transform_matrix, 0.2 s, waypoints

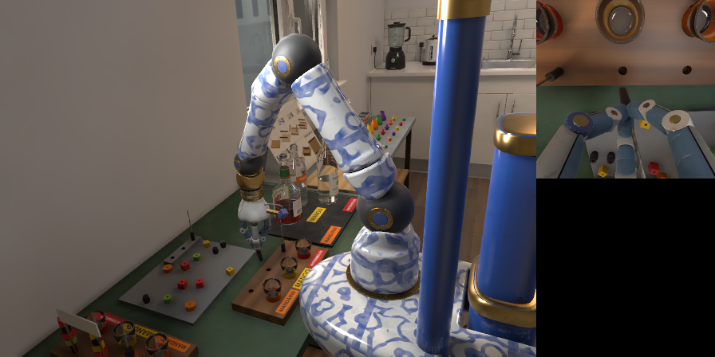R 428 -74 108, 2 0 -100, 50 87 1, 0, tips 0 -4 146, 8 5 147, -6 4 147. Base. Camera -103 709 707, 48 -79 -39, -87 -48 -9
matrix: -0.868 0.497 0.022 0.428 0.497 0.868 -0.005 -0.074 -0.021 0.007 -1.000 0.108; gripper: 0.000; thumb: 0.000 -0.004 0.146; index: 0.008 0.005 0.147; middle: -0.006 0.004 0.147
base: 0.000 0.000 0.000

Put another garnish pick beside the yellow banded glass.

matrix: -0.872 0.489 0.003 0.407 0.489 0.872 0.001 -0.078 -0.002 0.002 -1.000 0.098; thumb: 0.000 0.002 0.143; index: 0.000 0.000 0.141; middle: 0.002 -0.001 0.142
